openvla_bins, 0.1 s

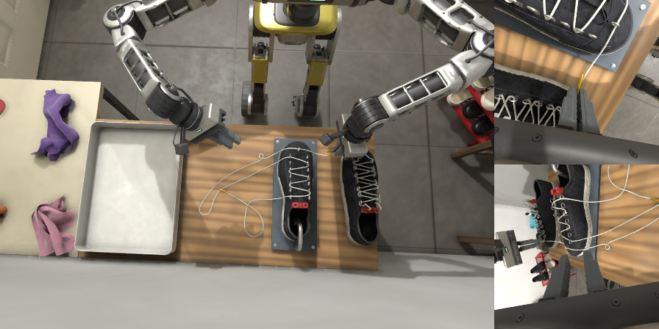R -39 -60 825, 70 39 60, -71 33 62, 20. L 262 -40 905, -6 33 94, -10 -94 33, 3. Base. Camera 1866, -1 -18 -98

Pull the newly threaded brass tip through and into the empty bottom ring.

125 128 129 128 128 128 46 119 130 134 125 132 132 0 128 128 128
